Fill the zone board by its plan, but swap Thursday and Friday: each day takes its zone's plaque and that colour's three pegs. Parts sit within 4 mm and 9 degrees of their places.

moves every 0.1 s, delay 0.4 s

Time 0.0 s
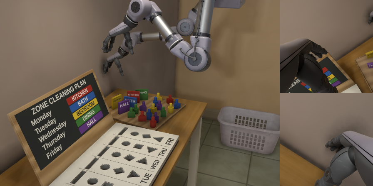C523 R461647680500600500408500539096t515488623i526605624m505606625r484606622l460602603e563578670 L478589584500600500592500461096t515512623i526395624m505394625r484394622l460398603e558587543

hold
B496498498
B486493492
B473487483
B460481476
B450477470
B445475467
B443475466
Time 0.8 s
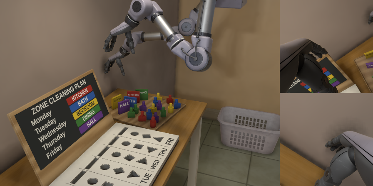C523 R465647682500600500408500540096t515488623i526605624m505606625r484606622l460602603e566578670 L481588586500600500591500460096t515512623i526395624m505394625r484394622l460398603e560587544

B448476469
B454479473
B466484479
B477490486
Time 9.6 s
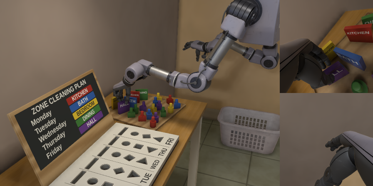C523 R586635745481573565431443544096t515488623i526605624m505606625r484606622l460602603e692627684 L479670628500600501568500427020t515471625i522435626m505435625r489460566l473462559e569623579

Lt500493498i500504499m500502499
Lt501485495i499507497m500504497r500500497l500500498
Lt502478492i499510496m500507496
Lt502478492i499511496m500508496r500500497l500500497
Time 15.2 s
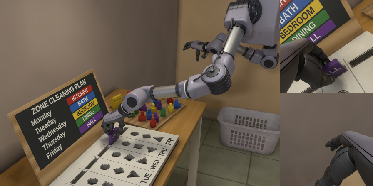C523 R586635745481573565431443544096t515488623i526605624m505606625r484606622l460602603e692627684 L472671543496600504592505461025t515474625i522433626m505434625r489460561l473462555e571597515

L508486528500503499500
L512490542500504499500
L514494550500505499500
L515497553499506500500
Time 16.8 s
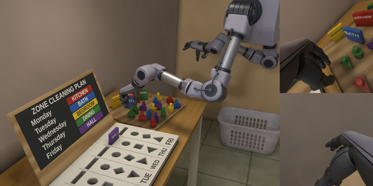C523 R586635745481573565431443544096t515488623i526605624m505606625r484606622l460602603e692627684 L489663603499600501578501438025t515473624i522433626m505433625r489460566l473463559e580624551

L504505512
L501502505
L500501501
hold
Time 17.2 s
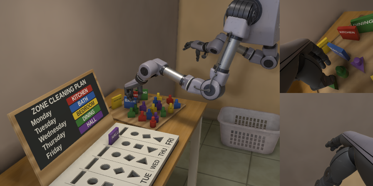C523 R586635745481573565431443544096t515488623i526605624m505606625r484606622l460602603e692627684 L494664622500600500574500433025t515473624i522433626m505433625r489460566l473463559e583629571

hold
hold
hold
L499500499
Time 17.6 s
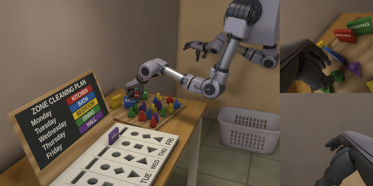C523 R586635745481573565431443544096t515488623i526605624m505606625r484606622l460602603e692627684 L495666625500600500573500432025t515473624i522433626m505433625r489460566l473463559e584629575

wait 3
L500505500
L500511500
L500515501
L500516501i500503499m500501500
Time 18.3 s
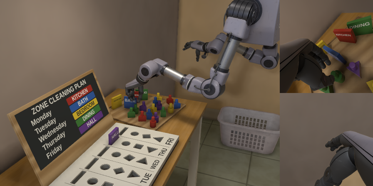C523 R586635745481573565431443544096t515488623i526605624m505606625r484606622l460602603e692627684 L495666625500600500573500432025t515473624i522433626m505433625r489460566l473463559e584629574

L500513500t500497500i499507499m500505500
L500510500t500497501i499506500
L500506500m500505500
L500504500t500497500i500504500m500505500
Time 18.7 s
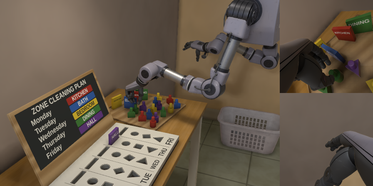C523 R586635745481573565431443544096t515488623i526605624m505606625r484606622l460602603e692627684 L495670625500600500573500432025t515473624i522433626m505433625r489460566l473463559e585629575

L500502500t500495500i499506500m500505500
Lt500495500m500505500
Lt499500500i500502500m500505500
Li500500499m500505500
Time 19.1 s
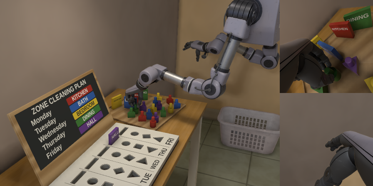C523 R586635745481573565431443544096t515488623i526605624m505606625r484606622l460602603e692627684 L495674625500600500573500432017t515471625i522439626m505438625r489460566l473463559e585629575

Lt500493498i500505498m500502499
Lt502484496i499508498m500503498r500500498l500500498
L500499500t502483495m500503497r500500497
L500492500t502483495i499509497m500506497l500500497
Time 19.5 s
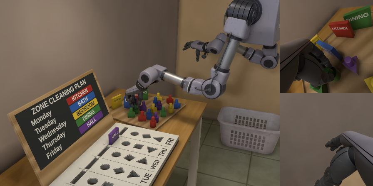C523 R586635745481573565431443544096t515488623i526605624m505606625r484606622l460602603e692627684 L495674625500600500573500432011t515469625i521443626m505443626r489460566l473463559e585629575

L500484498500501500500r500500497
L500471493i499510496r500500497l500500498
L499461485500502500500i499510496l500500498
L499460471500505500500t502483494i499511496m500507496r500500497l500500498
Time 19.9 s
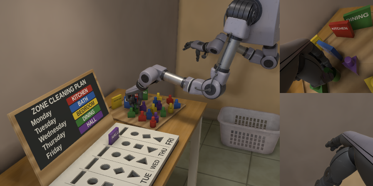C523 R586635745481573565431443544096t515488623i526605624m505606625r484606622l460602603e692627684 L495674625500600500573500432008t515467624i521444626m505444625r489460564l473463558e585629575

L499469458500508500500t502481494m500508496l500500498
L500481448501511500500t503479492i499512495m500509495r500499497l500499498
L500491444501513500500t503479493l500499498
L500496442501515500500i499513495r500499498l500499498
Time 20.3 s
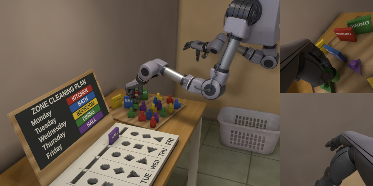C523 R586635745481573565431443544096t515488623i526605624m505606625r484606622l460602603e692627684 L495663622500600500572501431008t515467624i521444626m505444625r489460561l473463555e583629571

L500499443501516499500
L499502443502516499500
L499505443502515499500m500508496r500498499l500499499
L499509442501513500500
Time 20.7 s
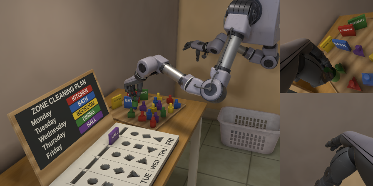C523 R586635745481574565431443544096t515488623i526605624m505606625r484606622l460602603e692627684 L495654602499600501561501421007t515467624i521444626m505444625r488459558l473462553e577619540

L498513445501511500500
L498520457501508500500
L499525470501505500500
L502524484
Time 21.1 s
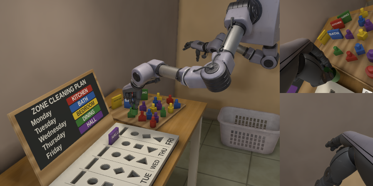C523 R586635745481573565431443544096t515488623i526605624m505606625r484606622l460602603e692627684 L495655579500600502542502409007t515467624i521444626m505444625r488458556l473461551e569590510

L501518494500501499500
L500509499
L500503500
hold
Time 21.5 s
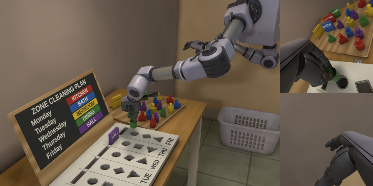C523 R586635745481573565431443544096t515488623i526605624m505606625r484606622l460602603e692627684 L494663560500600504530504405007t515467624i521444626m505444625r488457556l472461551e566580506

hold
hold
L500502500501500498500
L500504500502500497500
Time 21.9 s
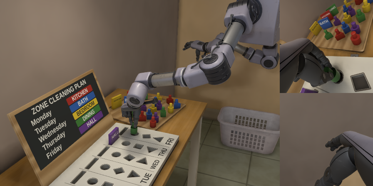C523 R586635745481573565431443544096t515488623i526605624m505606625r484606622l460602603e692627684 L495667559501600504529504404007t515467624i521444626m505444625r488457556l472461551e568585508

L500505501
L500505500
L500505500
L500505500
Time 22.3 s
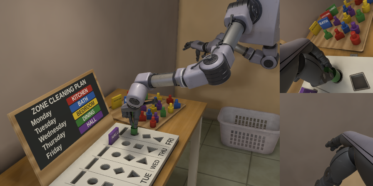C523 R586635745481573565431443544096t515488623i526605624m505606625r484606622l460602603e692627684 L495668558502600505529504404007t515467624i521444626m505444625r488457556l472461551e568586508

L500505500
L500505500
L500505500
L500505500t502485495i499510496m500506497l500499500
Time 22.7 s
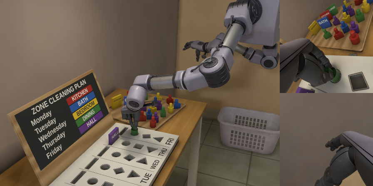C523 R586635745481573565431443544096t515488623i526605624m505606625r484606622l460602603e692627684 L495670559503600506529504405007t515467624i521444626m505444625r488457556l472461551e568589510

L500505500t501495499i500504499m500502499
L500504500t500501500i500499500m500499500l500501500
L500503500l500501500
Li500499500m500499500
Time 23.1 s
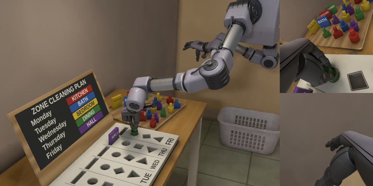C523 R586635745481573565431443544096t515488623i526605624m505606625r484606622l460602603e692627684 L495672559503600506529504405007t515467624i521444626m505444625r488457556l472461551e568591511

Lt500501500i500499500m500499500
Lt500503500i500497500m500497500
Lt500506500i501491499m500492500r500501503l500501502
Lt500506500i501490499m500490500r500502506l500501504
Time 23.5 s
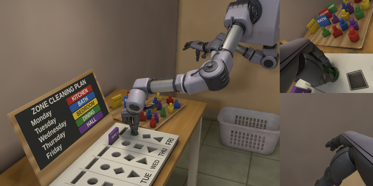C523 R586635745481573565431443544096t515488623i526605624m505606625r484606622l460602603e692627684 L495674559503600506529504405011t515469625i521442626m505443625r488457556l472461551e569593512

Lt500503499i501494499m500493500r500503507l500501505
Lt500500499i500498500m500498500r500502506l500501505
L500496500t500499500r500501504l500500504
L500490500r500500503l500500503
L503484505500501500500l500500502
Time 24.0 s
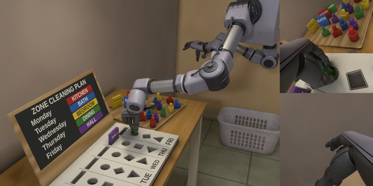C523 R586635745481573565431443544096t515488623i526605624m505606625r484606622l460602603e692627684 L495674559503600506529504405023t515474625i522435625m505436625r488458558l473462553e569593513

L510480515
L519482528500503500500
L526487537500504500500
L530492543499505500500
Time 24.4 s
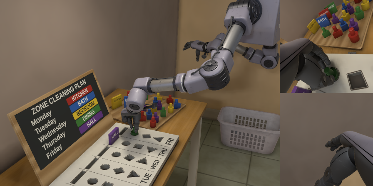C523 R586635745481573565431443544096t515488623i526605624m505606625r484606622l460602603e692627684 L495672559503600505529504405026t515474624i522433625m505433625r489460565l473462558e569591511

L531495545499506500500
L531497545499507501500
L531498545499508501500
L530500544499508501500
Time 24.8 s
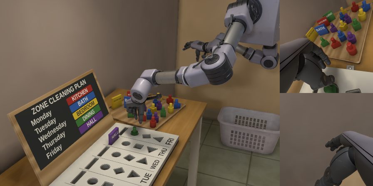C523 R586635745481573565431443544096t515488623i526605624m505606625r484606622l460602603e692627684 L502665569503600505526504403025t515474625i522433625m505434625r489460566l473462559e570585507

L530500545500508501500
L531500545499508501500
L531501545499508501500
L531501545499507500500
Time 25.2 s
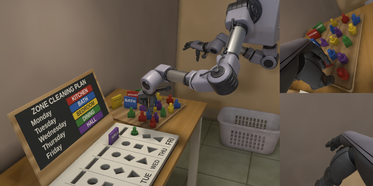C523 R586635745481573565431443544096t515488623i526605624m505606625r484606622l460602603e692627684 L515663587502600503516502401025t515474625i522433625m505434625r489460566l473462559e578599513

L531502544499507500500
L529502541499506500500
L525503535500504500500
L518504527500503500500
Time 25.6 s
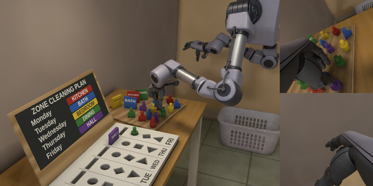C523 R586635745481573565431443544096t515488623i526605624m505606625r484606622l460602603e692627684 L528663606501600501505501400025t515474625i522433625m505434625r489460566l473462559e590619533

L512505517
L507505510
hold
hold
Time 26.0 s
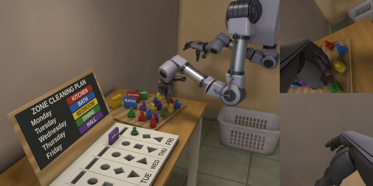C523 R586635745481573565431443544096t515488623i526605624m505606625r484606622l460602603e692627684 L540664623501600500497500400025t515474625i522433625m505434625r489460566l473462559e605631561

hold
L500506500500500501500
L500512501
L501515501
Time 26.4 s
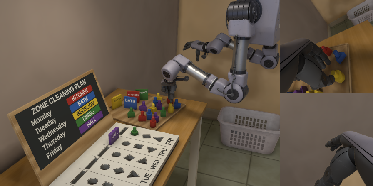C523 R586635745481573565431443544096t515488623i526605624m505606625r484606622l460602603e692627684 L543666628500600500495500400025t515474625i522433625m505434625r489460566l473462559e610632570

L500514501t500498500i500501500m500501500
L500513500t500495500i500505500m500505500
L500510500t500495500
L500507500t500495500i500505500m500505500
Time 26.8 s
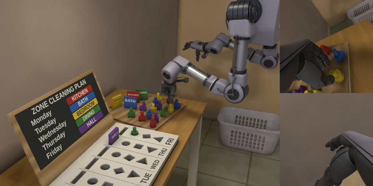C523 R586635745481573565431443544096t515488623i526605624m505606625r484606622l460602603e692627684 L543668628500600500495500400025t515474625i522433625m505434625r489460566l473462559e610632570

Lt500495500i500505500m500505500
L500501500t500495500i500505500m500505500
Lt500495500i500505500m500505500
Lt500498499i500501499m500501499
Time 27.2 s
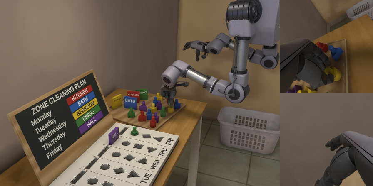C523 R586635745481573565431443544096t515488623i526605624m505606625r484606622l460602603e692627684 L543674628500600500495500400018t515470625i522436625m505437625r489460566l473462559e611632570

Lt501491497i500504498m500503498r500500499l500500499
Lt502483494i499508497m500506497r500500497l500500497
Lt502479492i499510497m500509496
L500499500t502481493r500500497
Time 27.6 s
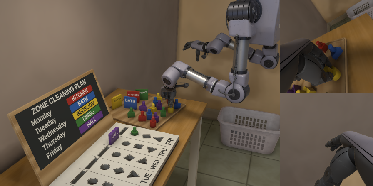C523 R586635745481573565431443544096t515488623i526605624m505606625r484606622l460602603e692627684 L543674628499600500495500400010t515466625i522440626m505442626r489460566l473462559e611632570

L500493500t502481493i499511496m500509496r500500497l500500498
L498485499l500500498
L493473495500499500500r500500497l500500498
L486465488500498500500r500499497l500499498
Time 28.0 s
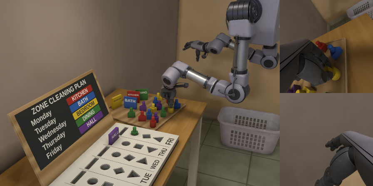C523 R586635745481573565431443544096t515488623i526605624m505606625r484606622l460602603e692627684 L543675628500600500495500400008t515464624i522441625m505442625r489460563l473462557e611632570

L477465479500497500500
L470471471500496500500r500499498l500499498
L465479466500494499500
L463486462501493499500r500499498l500499498
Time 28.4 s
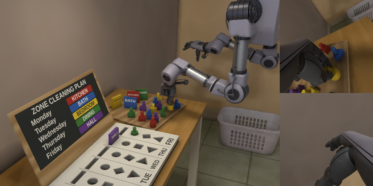C523 R586635745481573565431443544096t515488623i526605624m505606625r484606622l460602603e692627684 L542668628499600500496500400007t515464624i522441625m505442625r489460560l473462555e609632569

L462492460501493500500
L464496458501493500500
L465498457501491500500
L466499456500490500500
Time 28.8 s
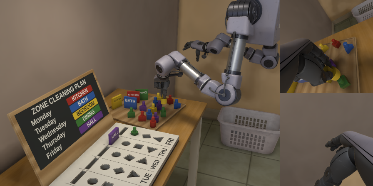C523 R586635745481573565431443544096t515488623i526605624m505606625r484606622l460602603e692627684 L531656617500600500502500400007t515464624i522441625m505442625r488459557l473461552e593627549

L468500456500490500500
L469500455501490500500
L470500454501490501500
L471500452500490501500
